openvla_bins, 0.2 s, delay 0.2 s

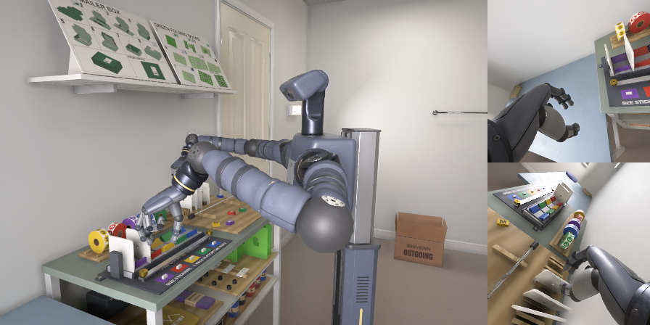R -288 101 1551, -1 99 15, -44 13 -89, 24, tips 15 27 124, 24 66 125, 6 66 125, -10 40 66, -22 40 59. L -194 179 773, 0 99 16, 100 0 2, 38, tips 15 -20 124, 24 -73 125, 6 -73 125, -10 -40 66, -22 -39 59. Base. Camera 492, 0 -99 -16

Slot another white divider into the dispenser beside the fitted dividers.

128 128 128 128 128 128 64 128 128 128 128 128 128 128 128 128 128 128 128 128 128 128 128 128 128 128 128 128 102 128 128 128 128 128 128 128 128 128 128 128 128 128 128 128 128 128 128
